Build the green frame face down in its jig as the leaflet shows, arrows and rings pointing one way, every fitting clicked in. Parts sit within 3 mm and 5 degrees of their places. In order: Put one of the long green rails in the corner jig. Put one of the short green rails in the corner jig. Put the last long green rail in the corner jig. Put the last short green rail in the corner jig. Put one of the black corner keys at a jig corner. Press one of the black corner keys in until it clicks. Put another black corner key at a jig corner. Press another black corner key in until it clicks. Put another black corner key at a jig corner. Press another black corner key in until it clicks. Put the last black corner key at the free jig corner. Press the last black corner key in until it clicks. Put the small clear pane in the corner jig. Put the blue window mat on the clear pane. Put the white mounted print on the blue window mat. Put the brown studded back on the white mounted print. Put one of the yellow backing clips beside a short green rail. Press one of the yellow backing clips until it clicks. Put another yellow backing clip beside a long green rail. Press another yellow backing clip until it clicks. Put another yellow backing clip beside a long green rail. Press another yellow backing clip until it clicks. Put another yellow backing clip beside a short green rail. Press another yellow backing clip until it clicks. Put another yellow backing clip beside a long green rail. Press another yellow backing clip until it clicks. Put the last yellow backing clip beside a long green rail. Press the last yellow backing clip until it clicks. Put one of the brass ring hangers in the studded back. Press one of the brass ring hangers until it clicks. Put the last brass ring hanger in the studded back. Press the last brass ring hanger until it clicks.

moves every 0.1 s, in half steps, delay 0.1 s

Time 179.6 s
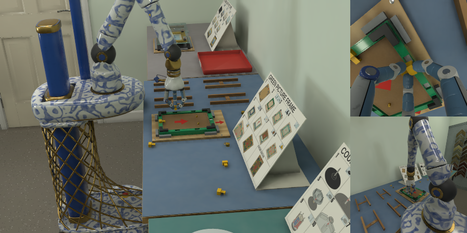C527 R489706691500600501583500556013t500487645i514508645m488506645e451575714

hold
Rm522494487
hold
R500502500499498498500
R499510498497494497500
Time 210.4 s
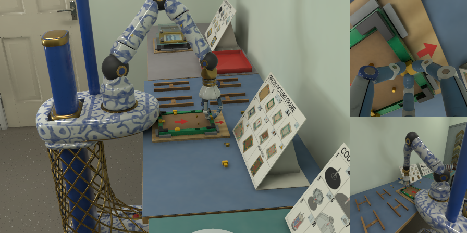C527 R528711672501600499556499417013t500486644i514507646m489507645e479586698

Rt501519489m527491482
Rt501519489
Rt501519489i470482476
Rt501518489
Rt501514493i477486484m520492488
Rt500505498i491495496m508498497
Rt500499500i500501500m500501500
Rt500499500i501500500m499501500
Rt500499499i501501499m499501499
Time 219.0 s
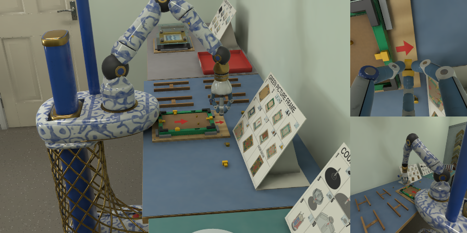C527 R538704667501600500583500445014t500485646i512507646m486508647e482587693

R415500442499486503500
R422502446499488503500i490497495m512493494
R431504451500490500500i489496494m513492493
R447512462500492500500t500509496i487495493m514492492
R468520476499494503500
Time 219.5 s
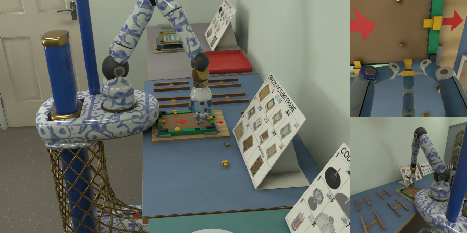C527 R517704653501600501589499455014t500485646i512507646m486508646e474578682

R483520489499496503500m515491491
R494510496
hold
hold
R500500500
R499502498498498501500
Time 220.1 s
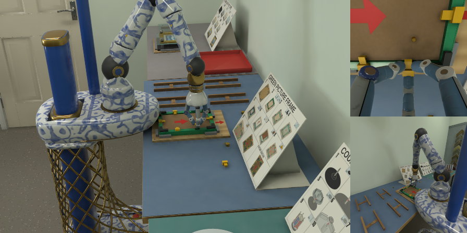C527 R514707651500600500590500457014t500485646i512506646m486508646e475578679

R499508498
R500512500498500501500
R500510500
R500508500
R500506500
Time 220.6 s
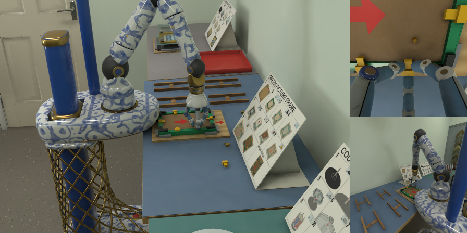C527 R513709651499600499590500457014t500485646i512506646m486508646e477579680

R500506500
R500504500i487496494m515492492
R500504500
hold
hold
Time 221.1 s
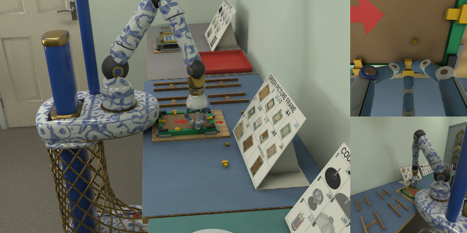C527 R513711651500600499590500457014t500485646i512507646m486508646e478580679

Rt500505498i494498497m508496496
Rt500499500i499500500m501500500
Ri501500500m499500500
Rt500498500i502501500m499501500
Rt500498500i502501500m499501499
Rt500497500i503502500m498501499
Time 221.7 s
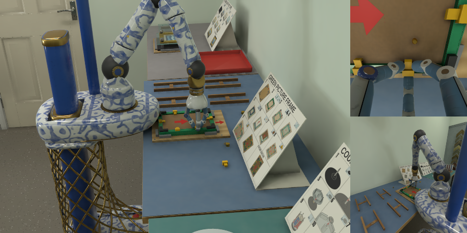C527 R514711651500600499590500457017t500484646i513507646m484509647e478580679

Rt500493501i507504501m496502500
Rt500491501i508505501
Rt500493501i508505501
R500500500t500499500i508505502
R500494500i503502501
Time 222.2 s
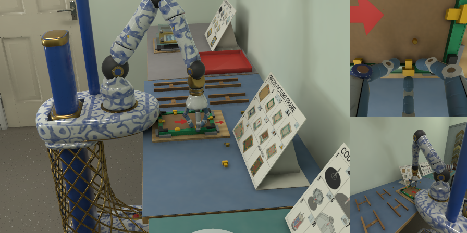C527 R513711651500600499590500457032t500475646i521512646m480511647e478580679

R499482498502500499500i499500500
R499476503i497499500
R498480507
R499490513
R498498522i499499500
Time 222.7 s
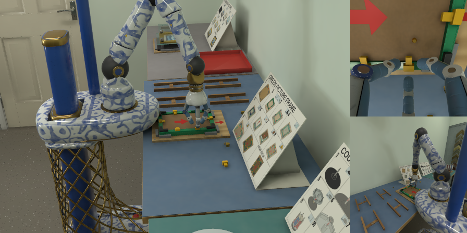C527 R513707652500600500590500457031t500477646i521512647m480511647e474577680

R498504522
R499510513
R501512502
R502512499
R500514500e512508504
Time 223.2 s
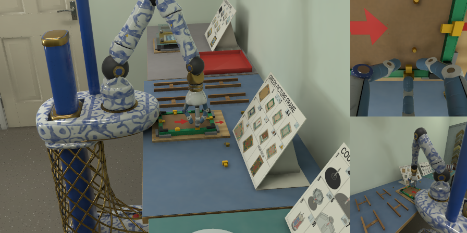C527 R513708655500600500590500457030t500477646i520511647m481510646e475578681

R500516500e514510503
R501518502m497503502
R500520504m496503504
R500522504m496504505
Rm495505507
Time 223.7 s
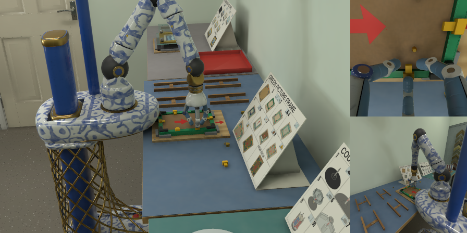C527 R513710654501600498590499457028t500477646i520511647m483509642e476579682

Rm494506508
Rm492507508
Rm491507509
R498508507t500499500i501501500m489509509
R498490507m488510510
R505478492504506500500m488510508
R515474460503518501500m490508505
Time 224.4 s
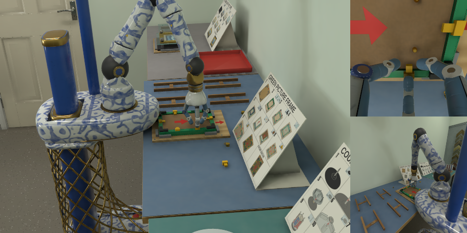C527 R513708655500600498590499457031t500476646i520512647m480511647e474578683

R526480433503528501500m500500499
R534490419502536499500m506495496
R537496410500540500500m507494495
R536498408500540500500
R538500407500540500500e552538472
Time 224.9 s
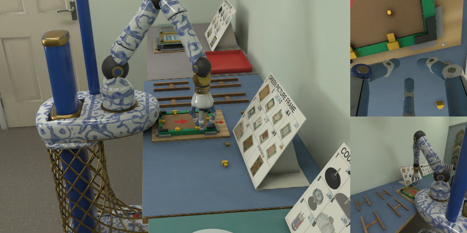C527 R520704638499600500576501435034t500476646i521512647m477514648e481581677

R537500405499540498500e551542470
R538500407497540499500
R536498408497540499500
R537500410499540498500
R537504410499540498500
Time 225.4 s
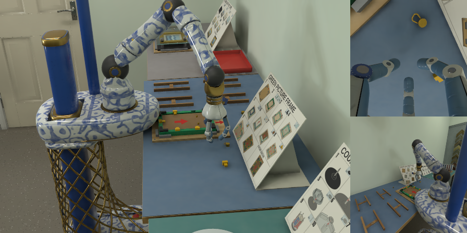C527 R530704612499600500546501411033t500476646i521512647m479512647e494593668

R532514420499536498500
R528524436499532498500
R517530455497526499500
R510534475497518499500
R505526492499512498500
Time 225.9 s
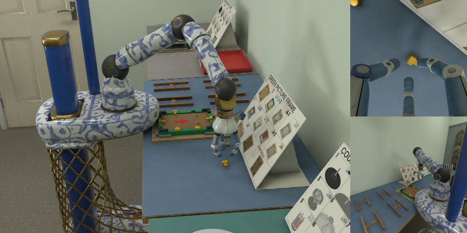C527 R538710592499600501514501401033t500476646i521512647m479512647e504608654

R501512497
R500502500
hold
hold
R500510500
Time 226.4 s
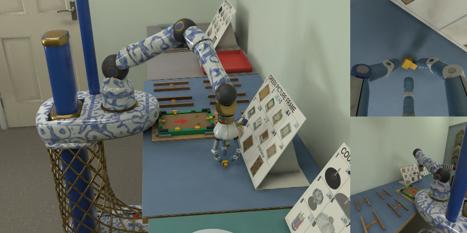C527 R538713592500600501510501400033t500476646i521512647m479512647e504609654

R500522500
R500524500
R500518500
R499510498
hold
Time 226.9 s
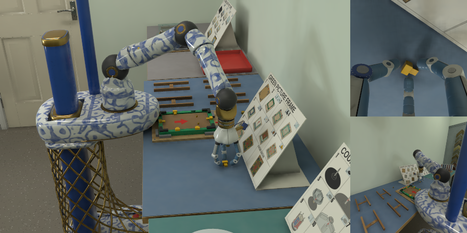C527 R538718592500600501510501400033t500476646i521512647m479512647e505611653

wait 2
Rt500504500i496497500m504497500
R498500501498500501500
Rt500504500i495497500m504497500
Rt500504500i495497500m505498500
Rt500504500m504498500
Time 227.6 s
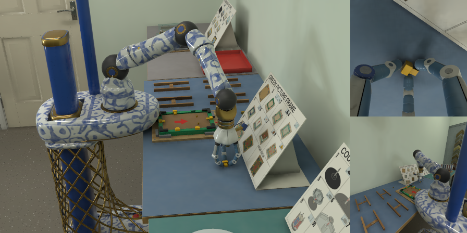C527 R538718592500600500510500400023t500480646i517509647m483509647e505611653

Rt500504500
Rt500508496i489494494m511494494
Rt500517491i477487485m522487485
R500488500t500520488i473484480m526485481
R501468502t500519490i477486483m523486484
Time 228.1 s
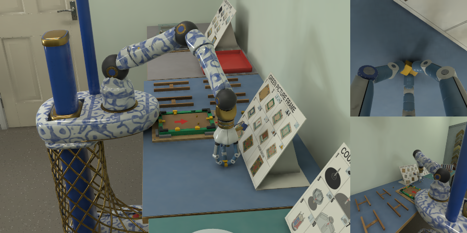C527 R538718592500600500510500400014t500484646i512507646m488508646e505611653

R497452514i479486484m521486485e489472523
R489444534m520486486e482460539
R482450556t500518490i480486485m519486486e476450550
R477464577e471450560
R475480593e469454567
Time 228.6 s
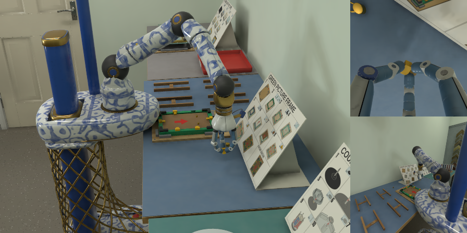C527 R536706599500600499510499401012t500484646i510507645m489507645e501602661

R471494600e467460568
R470500598i481485486e466466564
R470500598503502501500e463468561
R471500600e460470558
R473502600m518486487e459474556
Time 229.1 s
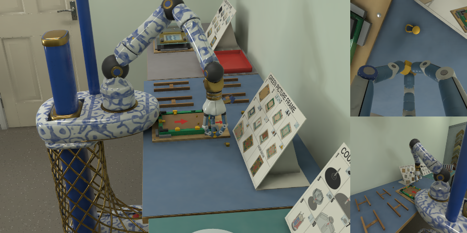C527 R529703624500600499509499400012t500484646i511507645m489507645e491591679

R473502600e456476555
R470500598e453478552
R470500598
R470500598
R472502598
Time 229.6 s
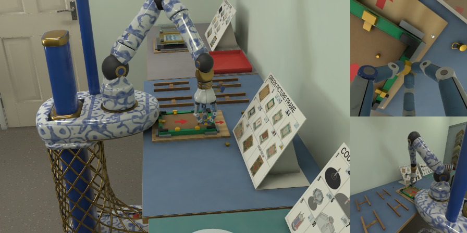C527 R521703651500600499509499400012t500484646i511507645m489507645e478584693

R472502598501502502500i482484486m517485487
R472500598
R473500593
R475502588e456498538
R477504577t500520489i481484485m518485487e465502532
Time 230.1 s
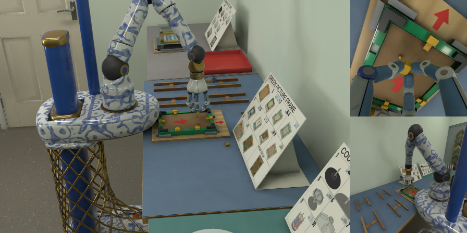C527 R514703678500600499508499400012t500484646i511506645m489507645e464581704

R483510558e479504523
R490518536e497508516
R496518518e506508511
R498510507e506504504
Rt500519489i482484486m516485487e502500499
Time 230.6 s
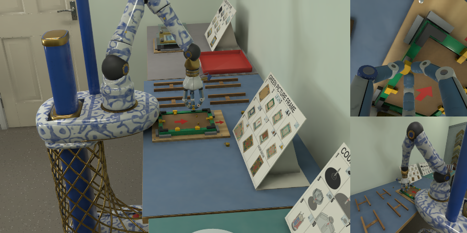C527 R510707692500600499508499400012t500484646i511506645m489507645e460582711

R500498500502500499500
hold
hold
R500508496496500501500t500522487i481483485m518484486
R500514494493500503500
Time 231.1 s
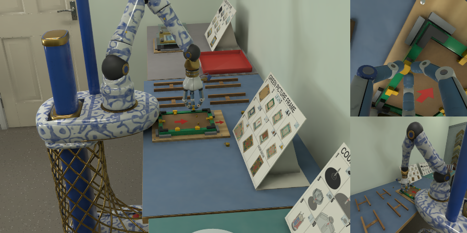C527 R510707692500600500508500400012t500483646i511506645m489506645e460582711

R499512498494498502500
R500508500
R499506498
R499506498
R500506500
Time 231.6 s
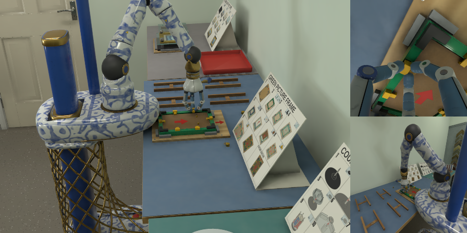C527 R510710691499600496509496400012t500483646i511506645m489506645e462585713

R498506501
Rt500523487i481482484m518483486
hold
hold
Rt500512494i490491493m509491494
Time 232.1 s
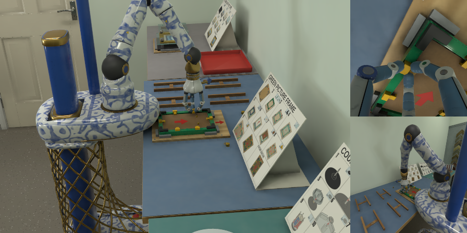C527 R510711691499600496509496400012t500483646i511506645m489506645e462585713

Rt500500499i499500500m501500500
Rt500499500i501500500m499500500
Rt500499500i501501500m499501500
R500502500t500499500i502501500m498501499
Rt500498500i502501500
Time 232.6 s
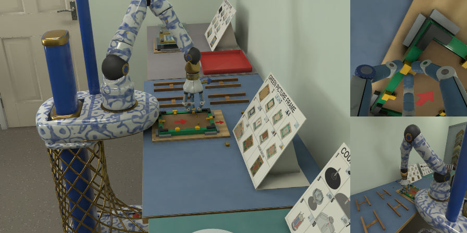C527 R510711691499600496509496400016t500481646i512507645m488507645e462585713

Rt500495500i508505501m493504500
Rt500495500i510506501m493504501
Rt500498500i511506502
Ri507504501
R500492500502500499500i501501501m498501501
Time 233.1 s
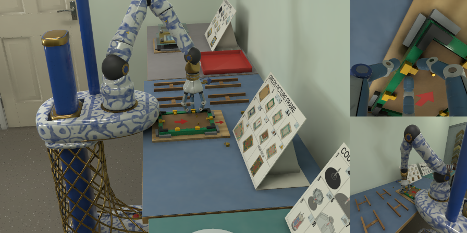C527 R510711691499600496509496400032t500476646i522512646m481511646e462585714

R499482498506500498500i498499501
R500478496507500497500i498499500
R502480493i498499500
R503488486
R504498477
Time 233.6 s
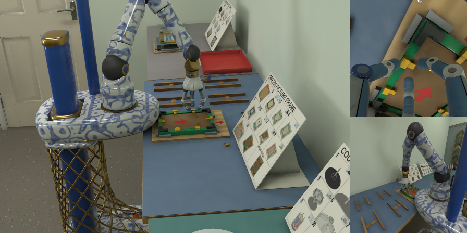C527 R510707690500600500509500400032t500476646i521512647m479512646e461581709

R504504477
R502510489
R499512498
R500512500
R500512500t500500501
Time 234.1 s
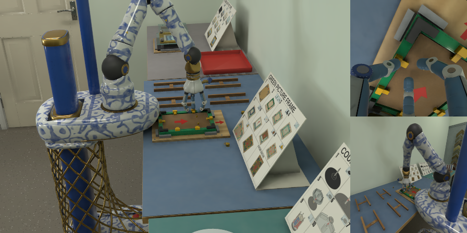C527 R511708687500600500509500400032t500477646i521512647m479512646e463582708

R501516497t500499501
R501520497t500498502
R501522497
R500524496t500497503
R500524496t500496504
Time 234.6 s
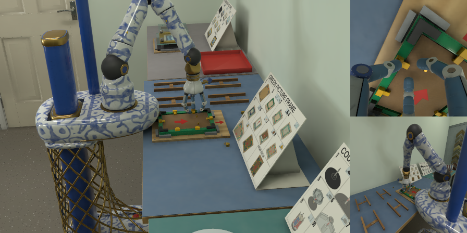C527 R511709687500600502509502400030t500479644i521512647m479512646e465582707

Rt500495504
Rt500494505
hold
R500512496t500496503
R500494496t500502500i490494496m509495496
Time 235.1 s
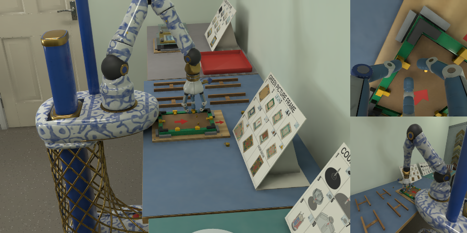C527 R511709687500600503509503400030t500479645i521512647m479512646e465582707

R507480485494492500500t500513495i479488489m520488490
R520472463496478500500t500521490i473484483m527484484
R533478439497462499500t500496502i507504503m493504503
R544490422497452499500m487509507e542504463
R549498414497448499500i513509507e553510459
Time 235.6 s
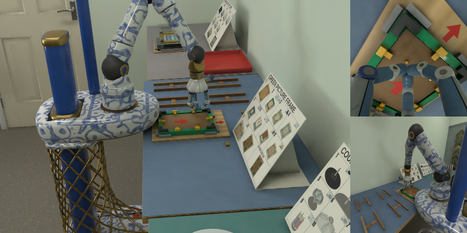C527 R516704677500600500529500404008t500485643i509504642m490505642e466580702

R549500414499448498500e555512452
R548498412499446498500
R548498410498446501500
R548498412500446500500
R548500412499446498500
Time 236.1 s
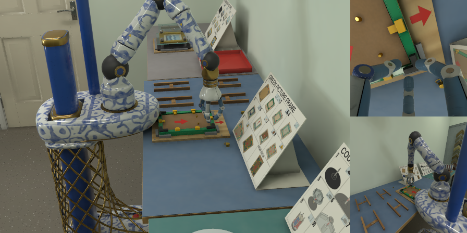C527 R529704653499600500572501431028t500478646i519511646m481511646e480584689

R548502412499446498500
R545508415499448498500
R541518425499452498500
R533528441499460498500
R523534459499468498500
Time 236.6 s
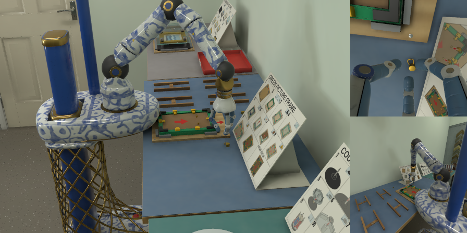C527 R542708630499600501597501475028t500478646i519511647m481511646e494592670

R511536479499474498500
R504526492499482498500
R502512499
R500502500
hold
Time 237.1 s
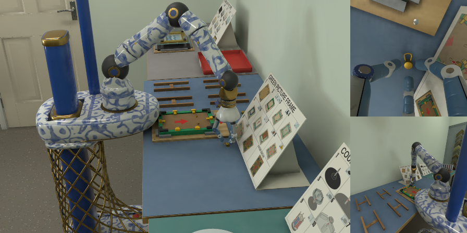C527 R543714627500600501599500489028t500478646i519511647m481511646e497596666

hold
R500508500498496501500
R500518500498490501500e508512505
R500522500
R500518500
R500510500
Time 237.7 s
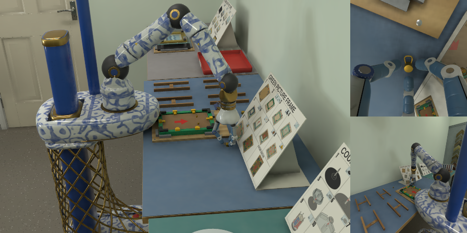C527 R543717627500600500600500493028t500478646i519511647m481511646e498598666

hold
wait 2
Rt500505500i496498500m504498500
hold
Rt500505500i496498500m504498500
Rt500505500i496498500m504497500
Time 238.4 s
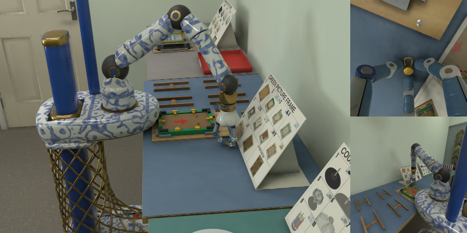C527 R543718627500600500600500493022t500482646i516509647m483510646e499598666

Rt500505500i496498500m504497500
Rt500501500i498499500m502499500
Rt500503499i496498498m504498498
Rt500504498i494497497m506497497
R500488500t500505498i494496497m506496497
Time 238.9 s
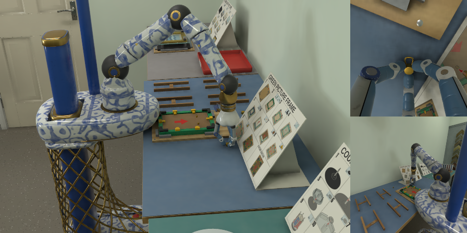C527 R543718627500600500600500493014t500486647i513507647m487508647e499598666

R499466503
R492448514500514500500
R483442528500540500500
R474450546500560500500
R467466559500566500500t500506498i493497497m506496497
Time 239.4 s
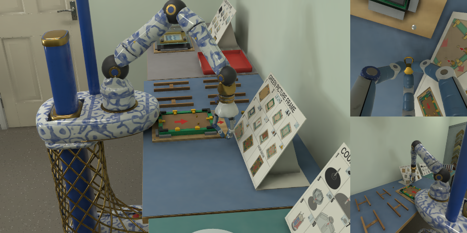C527 R542709630500600500598500479012t500486646i512507646m487507646e493592670

R462480565500568500500t500506497i493496496m507495496
R461490568501568502500i492496496m508495496e468484563
R460498570501570502500t500506497e470488562
R461500572501568502500i493495496e468490559
R460502570503568501500e465492556
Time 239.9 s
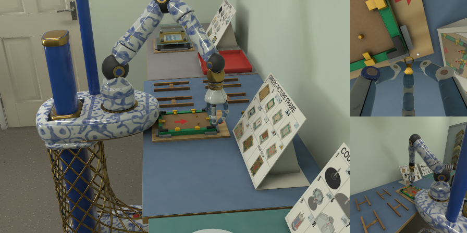C527 R532703648500600499566499425012t500487646i512507646m487507646e484586686

R462502570500568500500
R460500570501570502500
R460500570501568502500
R461502568501568502500
R461504568501568502500
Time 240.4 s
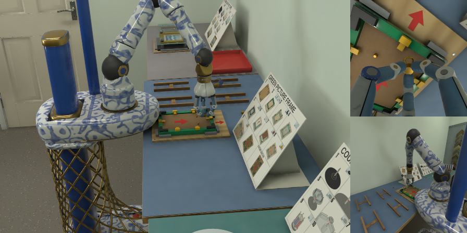C527 R521703667500600499507499400012t500487646i512507646m488507646e473584701

R466512557500560500500
R477522541500548500500
R489522523503532501500
R496512508503514501500
R498502501500504500500t500505498i494497497m506496497
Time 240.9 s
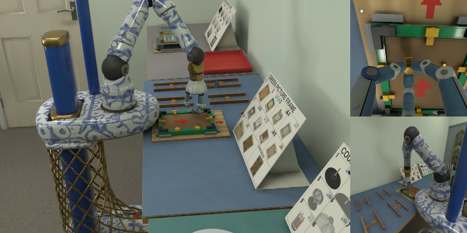C527 R514707680499600499458499409012t500487646i512507646m488507646e466586712

R498500501500500500500t500504498i495497498m505497498
R500500500e500504506
hold
hold
hold
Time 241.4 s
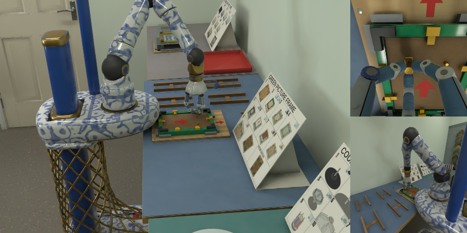C527 R514708680499600500457499410012t500487646i512507647m487507647e466587713

R499504498
R499510496500498500500
R501510497
R500506500
R500506500
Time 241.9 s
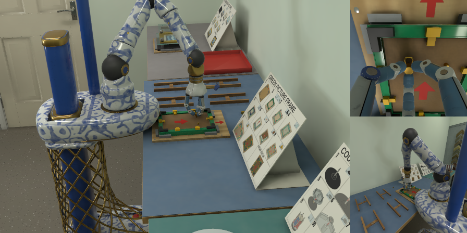C527 R514709680499600500457499409012t500487646i512507647m487507647e467587713

R500508500
R500506500
R500504500
R499504498
hold
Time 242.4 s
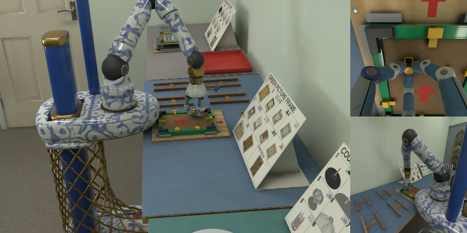C527 R514711680499600500457499409012t500487646i512507647m487507647e468588713

R500500500
hold
Rt500503499i496498498m504497498
Rt500501499i499499499m501499499
Rt500499500i501500500m499500500
Rt500499500i501501500m499501500
Rt500498500i502501500m498501500
Rt500497500i502501500m498501500
Rt500494500i505503500m495503500
hold
